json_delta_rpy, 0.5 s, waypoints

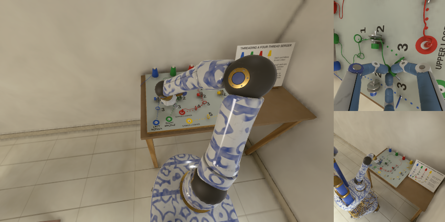R 535 54 819, 47 -23 -85, -75 40 -52, 9, tips 0 -12 131, 12 6 132, -12 6 132. Base. Head -6 51. Camera 15 142 1386, 62 -7 -78, -11 -99 0

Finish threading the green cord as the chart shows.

{"arm": {"position": {"x": 4.4, "y": 19.0, "z": -24.1}, "rotation": {"roll": -0.7, "pitch": -1.0, "yaw": -10.2}, "grip": 0.05, "thumb": {"thumb_x": 0.0, "thumb_y": 0.1, "thumb_z": 0.0}, "index": {"index_x": -1.1, "index_y": 0.1, "index_z": -1.1}, "middle": {"middle_x": 1.3, "middle_y": 0.4, "middle_z": -1.1}}, "base": {"forward": -0.2, "left": 0.0, "turn_left": 0.0}, "head": {"pan": 0.1, "tilt": 0.0}}
